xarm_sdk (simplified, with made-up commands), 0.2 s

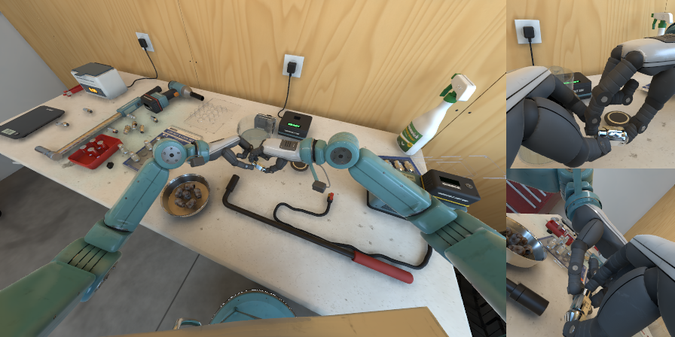R 510 -45 112, 21 45 -87, 37 78 50, 26, tips 15 17 124, 15 72 125, 6 45 63. L 517 -24 114, -22 -71 -67, -83 49 -25, 4, tips 16 -34 124, 16 -64 125, 6 -43 74. Base. Head -4 52. Camera 193 -5 499, 61 -4 -79, -7 -100 0
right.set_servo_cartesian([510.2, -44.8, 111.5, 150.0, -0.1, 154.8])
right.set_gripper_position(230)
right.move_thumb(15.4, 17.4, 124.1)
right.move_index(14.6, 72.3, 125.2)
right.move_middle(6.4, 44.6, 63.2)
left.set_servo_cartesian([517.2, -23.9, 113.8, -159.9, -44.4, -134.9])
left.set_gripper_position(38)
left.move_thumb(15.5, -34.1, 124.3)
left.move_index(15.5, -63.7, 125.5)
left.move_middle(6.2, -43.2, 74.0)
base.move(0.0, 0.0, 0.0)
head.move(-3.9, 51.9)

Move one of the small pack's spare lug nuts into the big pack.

right.set_servo_cartesian([510.2, -46.3, 111.5, 149.9, -0.1, 154.8])
right.set_gripper_position(98)
right.move_thumb(15.9, 26.9, 122.6)
right.move_index(16.1, 62.8, 123.2)
right.move_middle(6.4, 44.1, 63.8)
left.set_servo_cartesian([517.1, -24.4, 114.2, -159.9, -44.4, -134.9])
left.set_gripper_position(0)
left.move_thumb(15.5, -39.1, 122.3)
left.move_index(16.0, -55.1, 123.5)
left.move_middle(6.2, -43.2, 73.0)
base.move(0.0, 0.1, 0.0)
